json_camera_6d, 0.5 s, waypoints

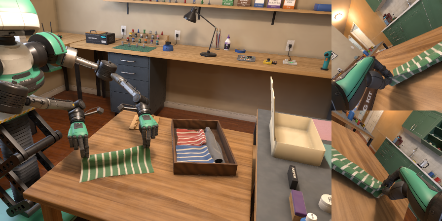R -334 181 1052, 9 99 6, 31 3 -95, 0, tips 15 39 124, 24 52 126, 6 53 125, -10 43 55, -22 42 51. L -85 152 1128, 7 100 6, -31 -4 95, 0, tips 16 -37 125, 25 -49 125, 8 -50 127, -10 -43 56, -22 -42 50. Base. Camera 1425, 4 -91 -42
{"right": {"position": [-0.334, 0.181, 1.052], "rotation": [0.945, -0.103, 0.309, 0.314, 0.033, -0.949], "gripper": 0.000, "thumb": [0.015, 0.039, 0.124], "index": [0.024, 0.052, 0.126], "middle": [0.006, 0.053, 0.125], "ring": [-0.010, 0.043, 0.055], "little": [-0.022, 0.042, 0.051]}, "left": {"position": [-0.085, 0.152, 1.128], "rotation": [-0.948, 0.086, -0.308, -0.312, -0.038, 0.949], "gripper": 0.000, "thumb": [0.016, -0.037, 0.125], "index": [0.025, -0.049, 0.125], "middle": [0.008, -0.050, 0.127], "ring": [-0.010, -0.043, 0.056], "little": [-0.022, -0.042, 0.050]}, "base": [0.000, 0.000, 0.000]}

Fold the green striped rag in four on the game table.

{"right": {"position": [-0.346, 0.191, 1.093], "rotation": [0.946, -0.100, 0.310, 0.307, -0.041, -0.951], "gripper": 0.000, "thumb": [0.017, 0.056, 0.118], "index": [0.021, 0.042, 0.122], "middle": [0.005, 0.048, 0.122], "ring": [-0.010, 0.044, 0.055], "little": [-0.022, 0.041, 0.052]}, "left": {"position": [-0.097, 0.163, 1.169], "rotation": [-0.947, 0.084, -0.309, -0.307, 0.039, 0.951], "gripper": 0.000, "thumb": [0.016, -0.058, 0.118], "index": [0.021, -0.040, 0.122], "middle": [0.006, -0.040, 0.121], "ring": [-0.011, -0.043, 0.055], "little": [-0.021, -0.041, 0.051]}, "base": [0.000, 0.000, 0.000]}
